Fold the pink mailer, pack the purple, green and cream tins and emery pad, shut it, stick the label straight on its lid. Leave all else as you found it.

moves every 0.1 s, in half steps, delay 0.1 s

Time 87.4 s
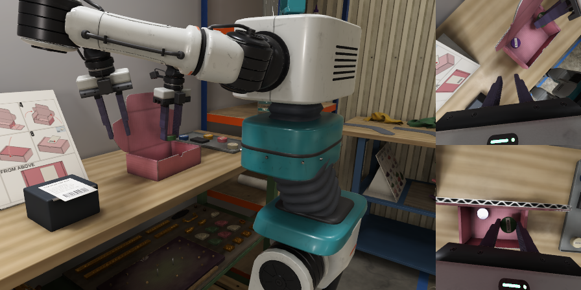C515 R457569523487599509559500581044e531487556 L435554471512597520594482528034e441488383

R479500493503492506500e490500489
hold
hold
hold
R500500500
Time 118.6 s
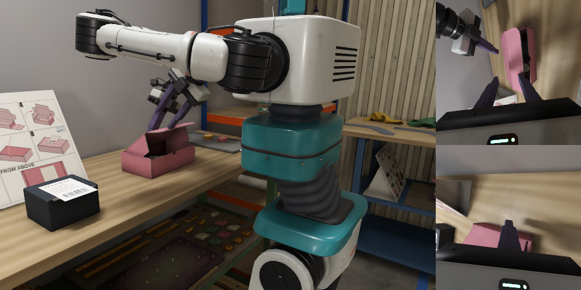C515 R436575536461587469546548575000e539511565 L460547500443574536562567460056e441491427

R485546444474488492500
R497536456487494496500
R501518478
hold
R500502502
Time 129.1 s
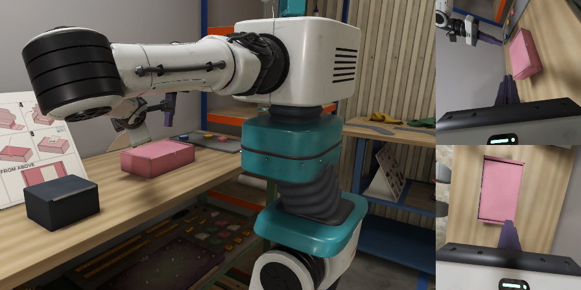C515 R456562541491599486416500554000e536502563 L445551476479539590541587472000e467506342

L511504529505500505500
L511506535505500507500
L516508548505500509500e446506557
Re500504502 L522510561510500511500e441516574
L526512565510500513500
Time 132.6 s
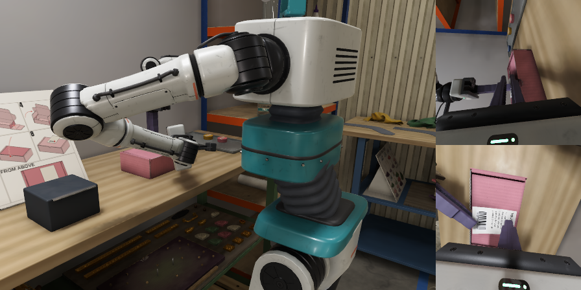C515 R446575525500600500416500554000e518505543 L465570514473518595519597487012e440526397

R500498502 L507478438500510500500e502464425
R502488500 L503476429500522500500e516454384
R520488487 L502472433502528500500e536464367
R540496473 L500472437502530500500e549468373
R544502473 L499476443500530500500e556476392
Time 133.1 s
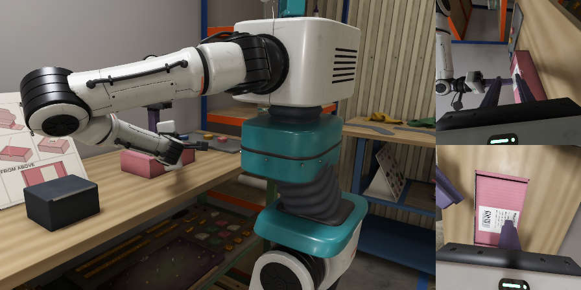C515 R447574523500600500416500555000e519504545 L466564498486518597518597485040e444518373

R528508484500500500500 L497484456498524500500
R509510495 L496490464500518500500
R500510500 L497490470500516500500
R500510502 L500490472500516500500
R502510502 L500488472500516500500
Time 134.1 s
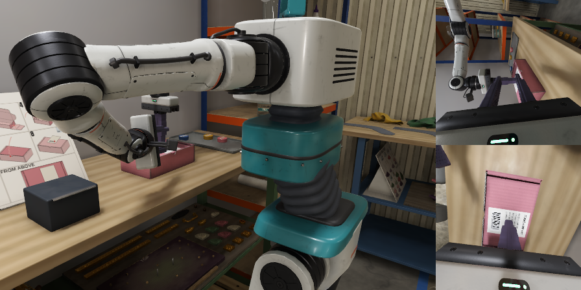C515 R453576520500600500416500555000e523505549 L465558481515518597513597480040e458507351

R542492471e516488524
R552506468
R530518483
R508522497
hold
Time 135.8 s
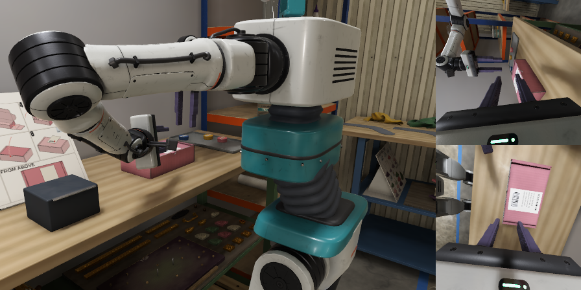C515 R475557528496600494416499555050e542497567 L465558481516518597513597480040e458507351

hold
hold
hold
hold
hold
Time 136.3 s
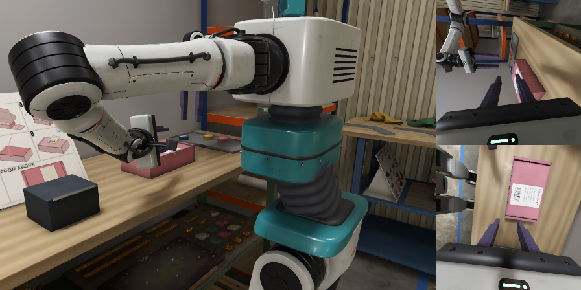C515 R478554531496600493416500555050e547496570 L465558481515518597513597480040e458507351

hold
hold
hold
hold
hold
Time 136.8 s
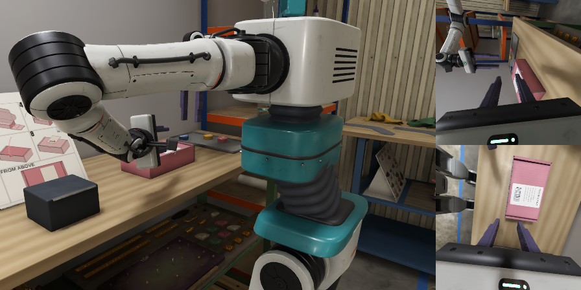C515 R478554531496600493416500555050e547496570 L465558481515518597513597480040e458507351

hold
hold
hold
hold
hold
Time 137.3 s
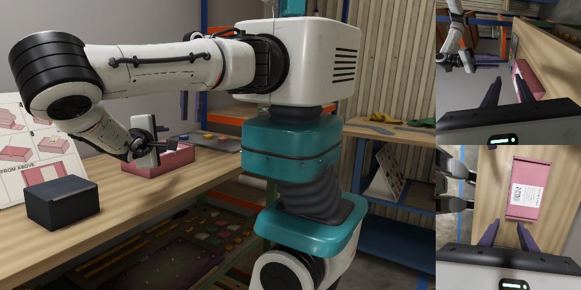C515 R478554531496600493416500555050e547496570 L465558481515518597513597480040e458507351

done
